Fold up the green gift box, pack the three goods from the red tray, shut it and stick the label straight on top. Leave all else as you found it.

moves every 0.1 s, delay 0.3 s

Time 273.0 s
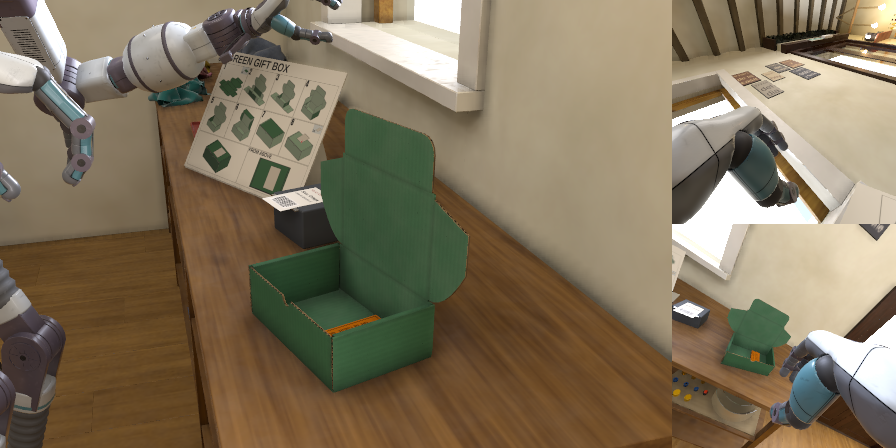C523 R418564430524597505595476520048t522524653i529592655m505592654e284576416 L492549636595528484480591537058t521481653i530403655m506403655e330590682

L495492560498485505500e485474521
L494493557499486506500e487474520
L494494553500487507500e488474520
L494494549500488508500e490474519
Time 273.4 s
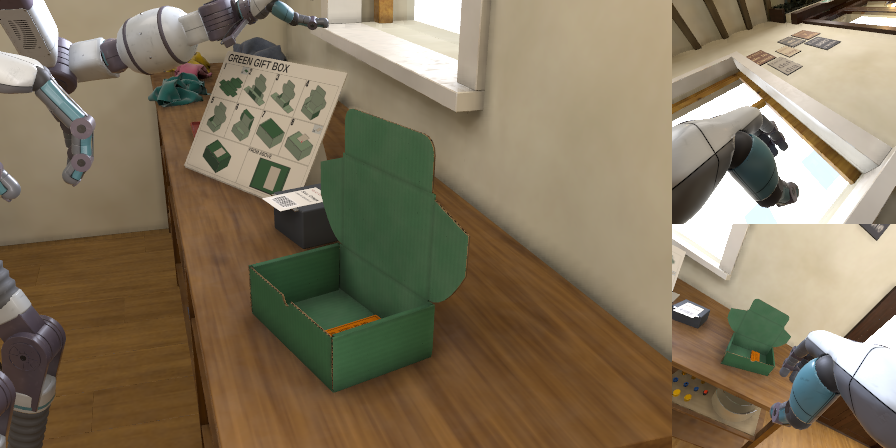C523 R418564431524597505595476520048t522524653i529592655m505592654e284576416 L491544669595531505469591527058t521481653i530403655m506403655e323580692

L494495544500489509500e492474518
L493496540500490510500e493474517
L493497535500492510500e494475515
L494497530500493511500e496476514
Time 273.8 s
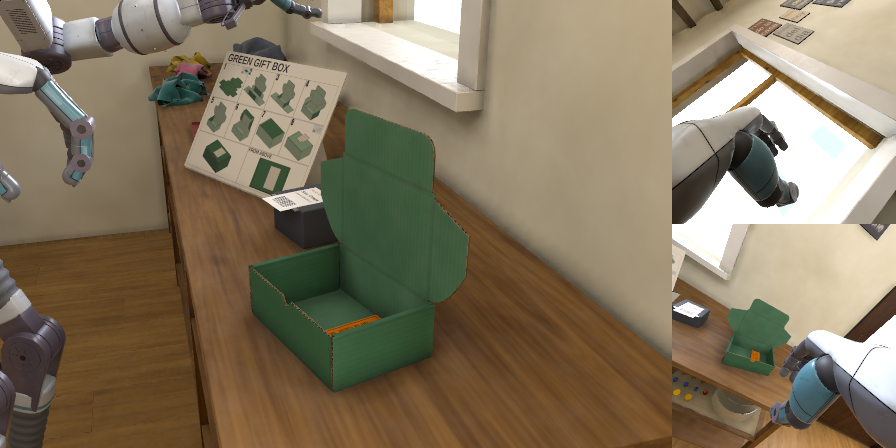C523 R418564430524597505595476520048t522524653i529592655m505592654e284576416 L488541692589540521456588519058t521481653i530403655m506403655e318568701

L494498525500494511500e498476513
L495499520500496511500e499476513
L495498516500497511500e500477512
L495499512500498511500e501480510
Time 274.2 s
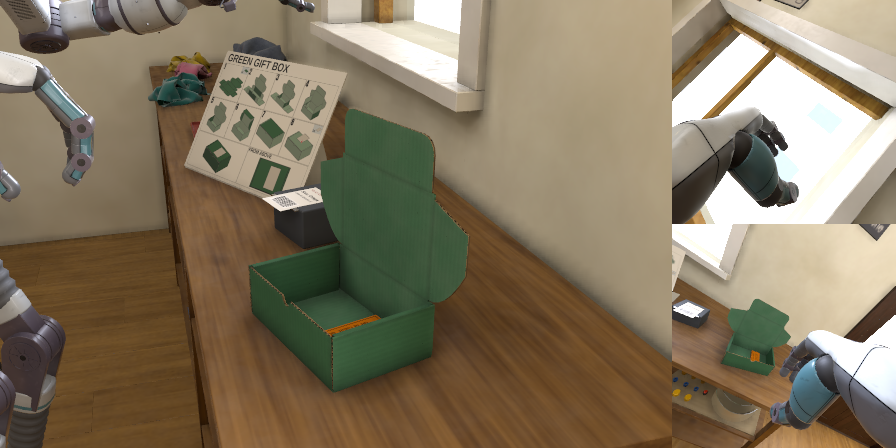C523 R418564430524597505595476520048t522524653i529592655m505592654e284576416 L485540708579553531442580513058t521481653i530403655m506403655e315557708

L495498509500499510500e501478510
L496499506500500510500e502480509
L496499503500500510500e503482508
L496499501500501509500e503483507
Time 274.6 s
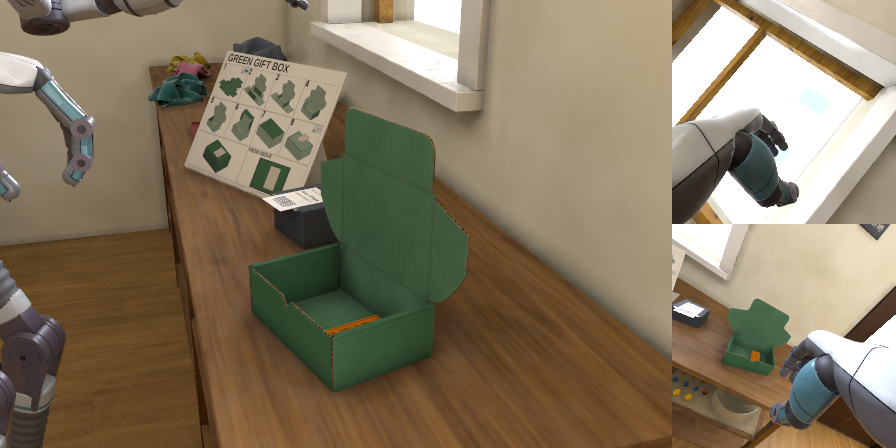C523 R418564430523597505595476520048t522524653i529592655m505592654e284576416 L483540716568564534429570510058t521481653i530403655m506403655e315548713

L497499500500502508500e503485506
L497499499500502508500
L497499498500502507500
L498500497500502506500e503490504
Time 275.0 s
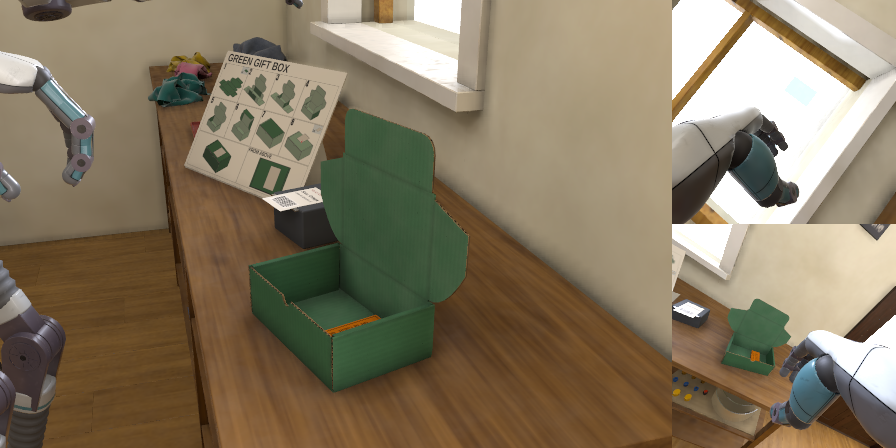C523 R418564430523597505595476520048t522524653i529592655m505592654e284576416 L480540717559573534420559511058t521481653i530403655m506403655e316540716

L498500497500502505500
L498500497500502505500
L499499497
L499499498500501502500
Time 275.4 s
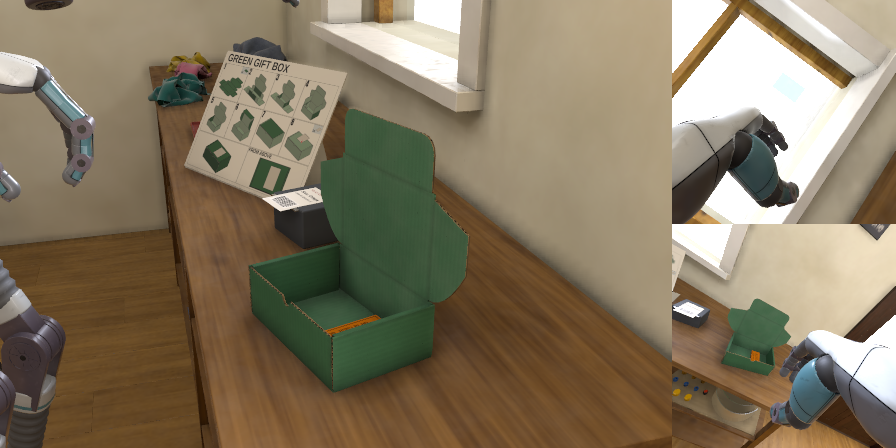C523 R418564430523597505595476520048t522524653i529592655m505592654e284576416 L479540716553579532415551514058t521481653i530403655m506403655e317534718

L499500499500501502500
hold
hold
hold
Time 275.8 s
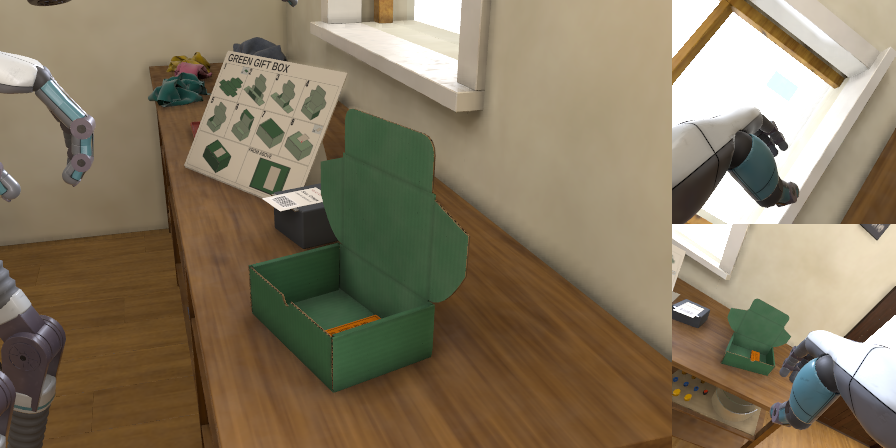C523 R418564430523597505595476520048t522524653i529592655m505592654e284576415 L478540715549581531413547516058t521481653i530403655m506403655e318532719

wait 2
L499499499
hold
L500500500
hold
Lt500501500m500499500
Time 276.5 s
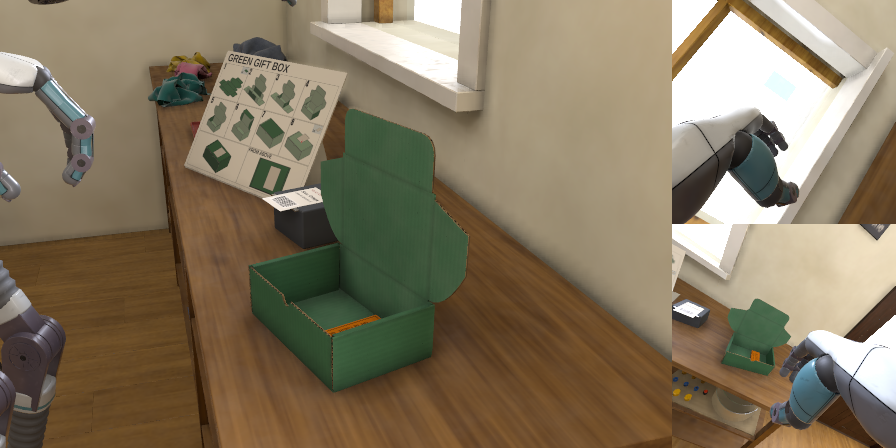C523 R418564430523597505595476520048t522524653i529592655m505592654e284576415 L478540715549582531413546516058t521481653i530403655m506403655e318531719

L496511506498497502500t500504500i500497500m500496500
L490527516496494506500
L485538523495492508500
L484540525494491509500
L485541525494490509500
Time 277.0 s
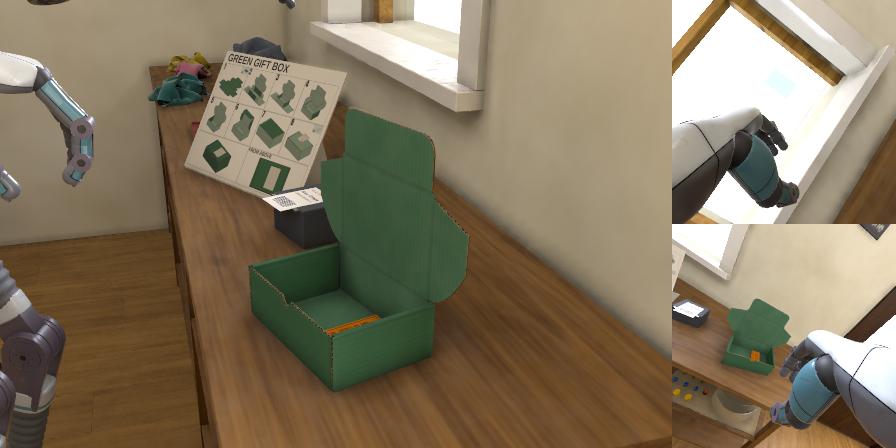C523 R418564430523597505595476520048t522524653i529592655m505592654e284576415 L477542716547582531412545514060t521482653i530402655m506402655e317532719

L485541524494490509500
L485541524495491509500e497498500
L485541524495491510500
L487542520495491510500
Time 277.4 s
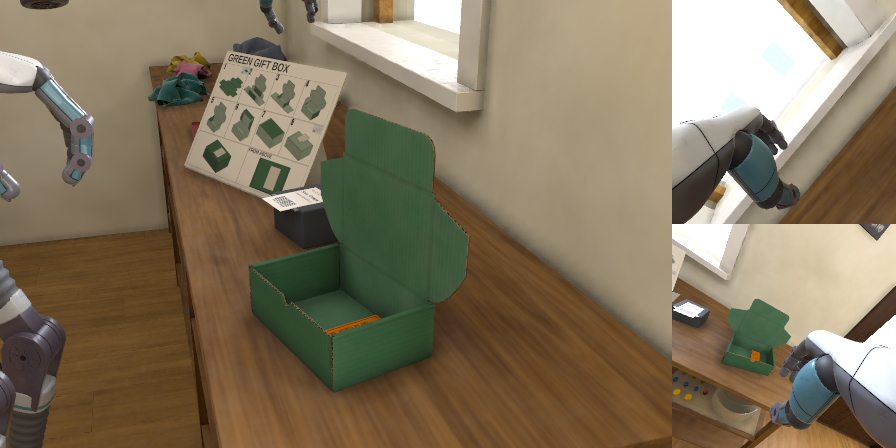C523 R418564431523597505595476520048t522524653i529592655m505592654e284576416 L469561727531591528406533497064t521485653i530400655m506399654e314534718

L490546515494491509500
L493548511495491508500e510499502
L494549509495491509500e513494504
L494549508495491509500e516494504
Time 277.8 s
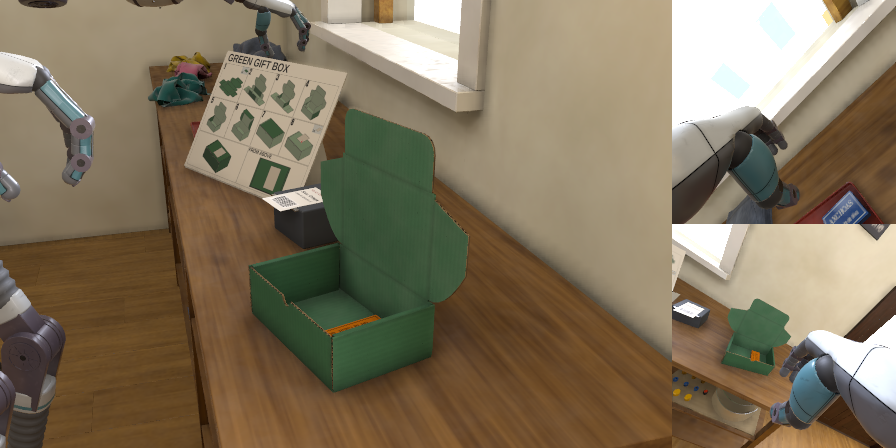C523 R418564430523597505595476520048t522524653i529592655m505592654e284576416 L463577735516596524403520484064t521485653i530400655m506399654e314534718

L494548508495491508500e518497503
L496536507496493506500e514498502
L498517503e506499501
Le501497501
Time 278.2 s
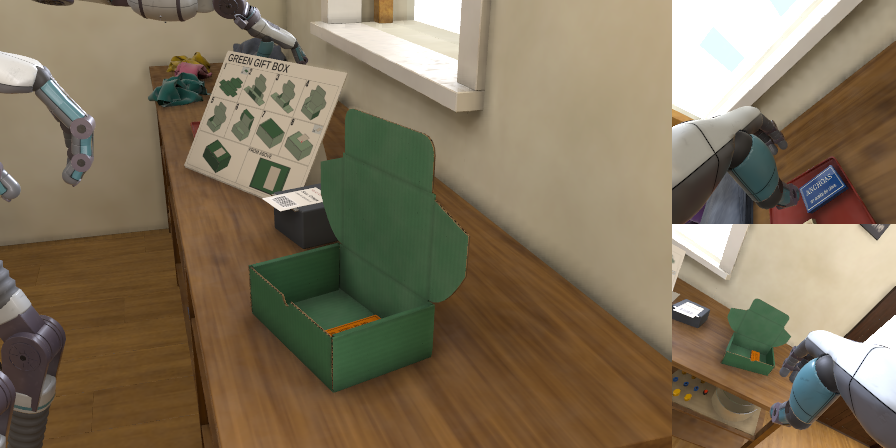C523 R418564430523597505595476520048t522524653i529592655m505592654e284576415 L459601740499599517405504468064t521485653i530400655m506399654e320532719

hold
hold
Le498509497
Le497521493
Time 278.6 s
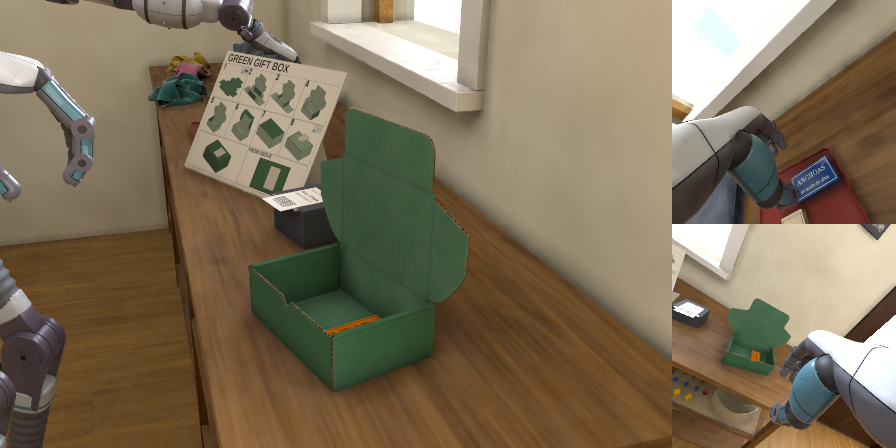C523 R418564431523597505595476520048t522524653i529592655m505592654e284576416 L458608741494599514407500464064t521485653i530400655m506399654e324531720

L500501500e497529490
Le497532488
Le499533487
Le500533486
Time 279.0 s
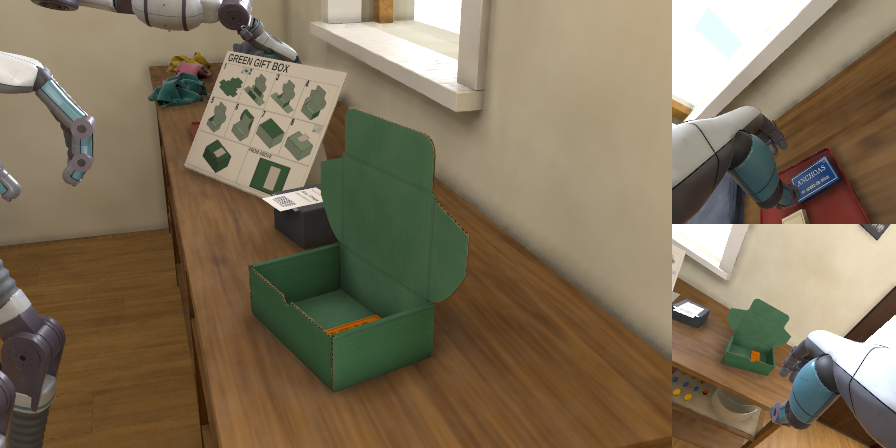C523 R418564431523597505595476520048t522524653i529592655m505592654e284576416 L458607741494599514407500464064t521485653i530400655m506399654e323535719

L500501499e502534484
Le503533483
Le505532482
L500501500e506532481
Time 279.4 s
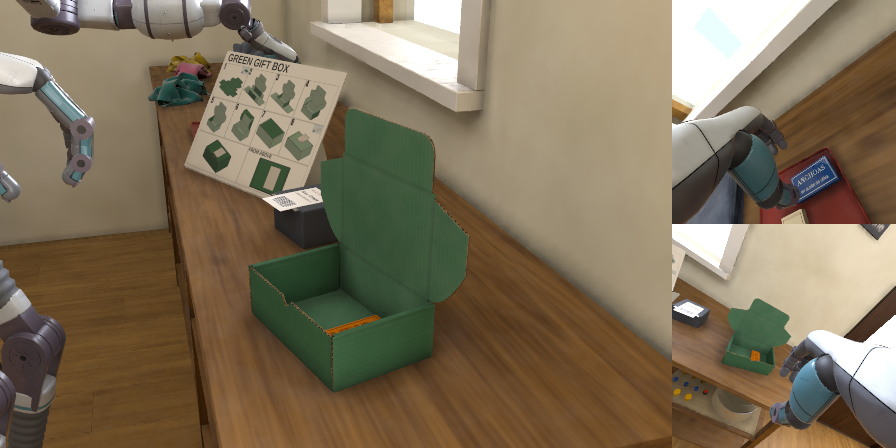C523 R418564430523597505595476520048t522524653i529592655m505592654e284576415 L458607741494599514407500464064t521485653i530400655m506399654e322549713

Le508532480
L500501499e510531479
Le511530478
L501500500e513529478
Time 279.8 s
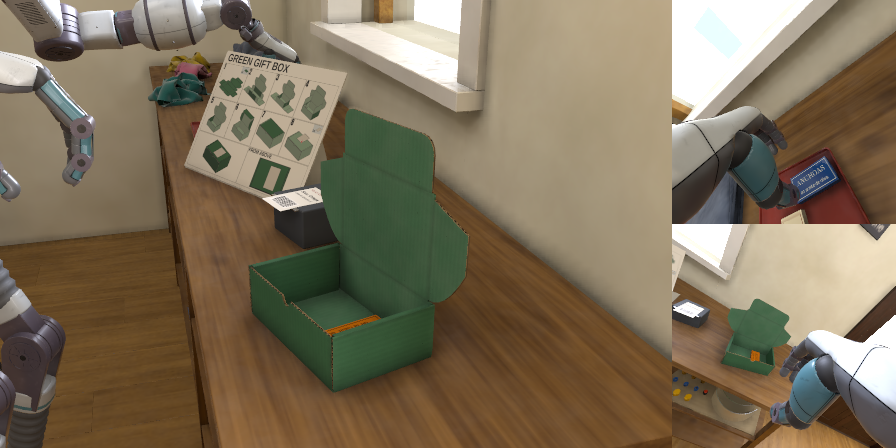C523 R418564430523597505595476520048t522524653i529592655m505592654e284576416 L458607741495599514407500464064t521485653i530400655m506399654e324563706

Le515528477
Le516526477
Le517524476
L500501499e518523476
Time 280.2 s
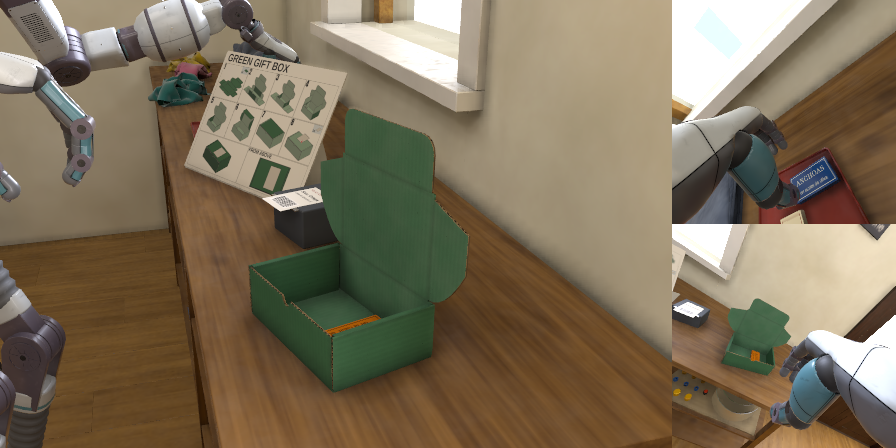C523 R418564430523597505595476520048t522524653i529592655m505592654e284576416 L458608741495599514407500464064t521485653i530400655m506399654e329576696

Le513515484
hold
hold
hold
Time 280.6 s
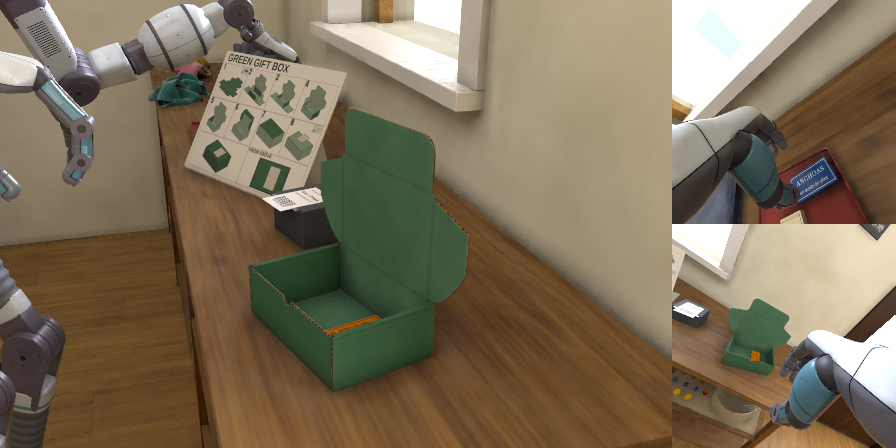C523 R418564430523597505595476520048t522524653i529592655m505592654e284576416 L458607741495599514407500463064t521485653i530400655m506399654e335587686

hold
hold
L499521499
L497541499
L496547499
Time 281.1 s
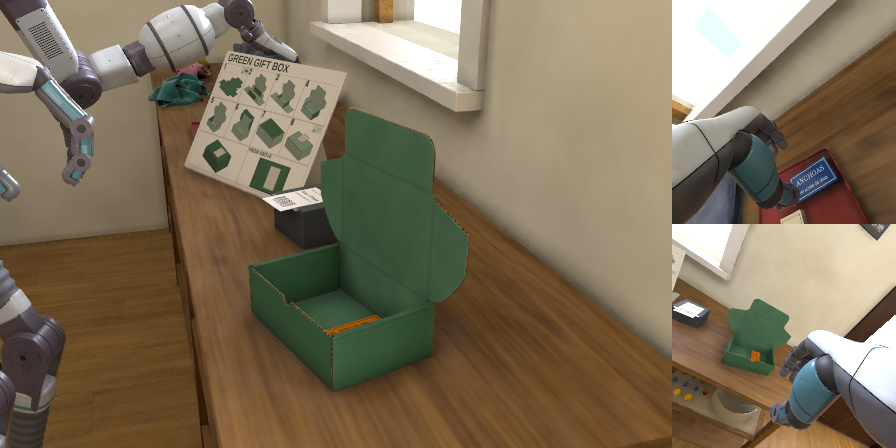C523 R418564431523597505595476520048t522524653i529592655m505592654e284576416 L458607741495599514407500463064t521485653i530400655m506399654e337588684

L498537500
L499529499
L500523500
L500517500
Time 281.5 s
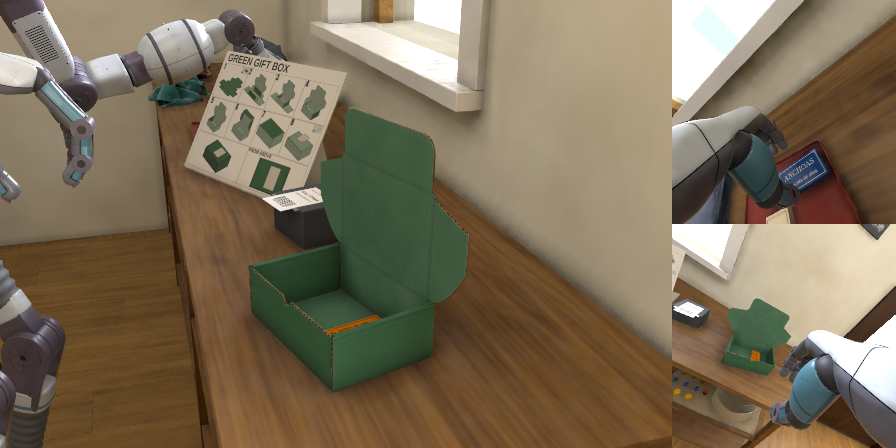C523 R418564430523597505595476520048t522524653i529592655m505592654e284576416 L457620741494599514407500463065t521485653i530400655m506399654e335591681

L500514500
L500509500
Li500497500
L500504500i500496500
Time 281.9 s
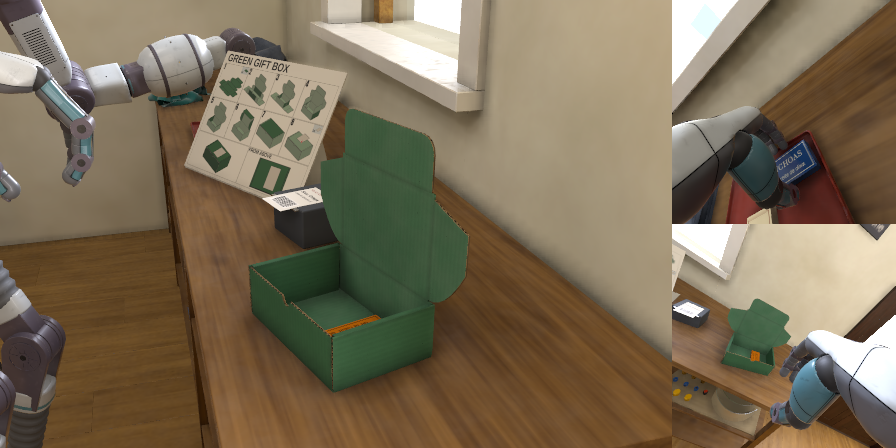C523 R418564430523597505595476520048t522524653i529592655m505592654e284576415 L457630741494599514407500463065t521485653i530400655m506399654e334594678

Li500495500
Lt500497500i500501500m500502500
Lt500494500i500505500m500505500
Lt500491500i501509500m500508500
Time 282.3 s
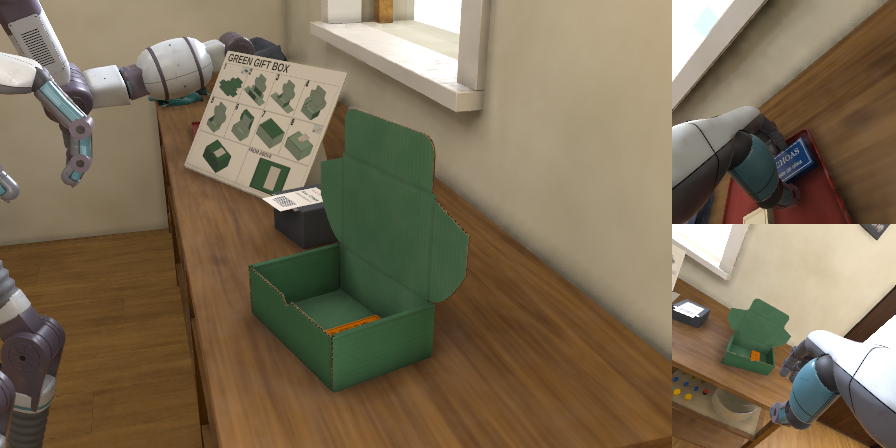C523 R418564430523597505595476520048t522524653i529592655m505592654e284576416 L457632741496599515407501464064t521485653i529402654m506399654e334594677

Lt500489500i501510500m500510500
Lt500501500i501505500m500505500
Lt500501500i500501500m500501500
Lt501490498i500507499m500503499
